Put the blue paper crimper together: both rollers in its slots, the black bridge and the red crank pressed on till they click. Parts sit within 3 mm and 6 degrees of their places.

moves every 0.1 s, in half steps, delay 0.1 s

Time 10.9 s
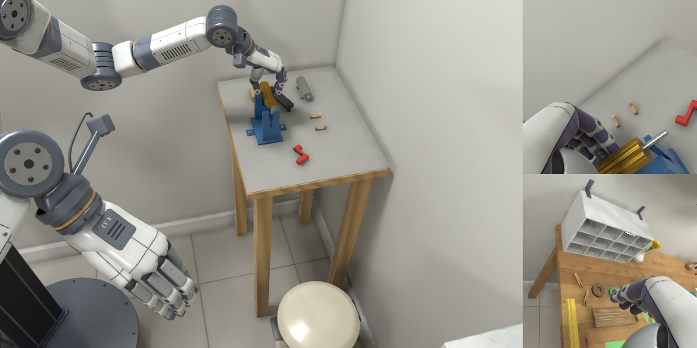C549 R463639324500600500593500462096t515488623i521606624m504606625r487607622l472604602e401620266 L505689483500600500403500477022t515471624i521435626m504435626r488422621l475414608e403667479

L496520499
L498526500
L500534500
L500536498
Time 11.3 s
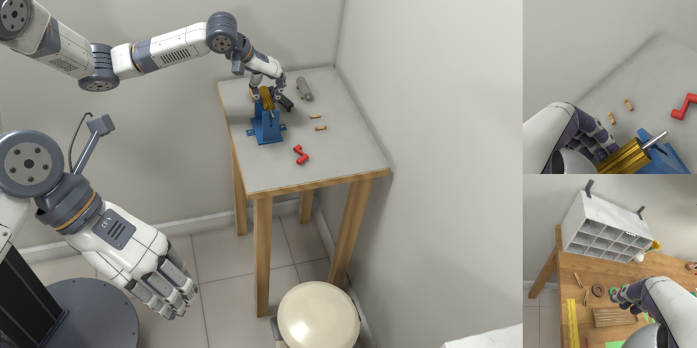C549 R463639324500600500593500462096t515488623i521606624m504606625r487607622l472604602e401620266 L504694483500600502402500480022t515471624i521435626m504435626r488422621l475414608e401668479

L500532500
L498524500
L498522500
L498524498
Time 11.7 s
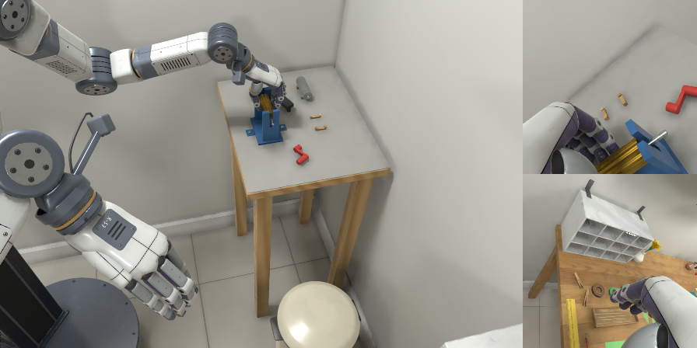C549 R463639324500600500593500462096t515488623i521606624m504606625r487607622l472604602e401620266 L504701483500600502402500479022t515471624i521435626m504435626r488422621l475414608e400669477

L500524500
L500524500
L500514500
hold
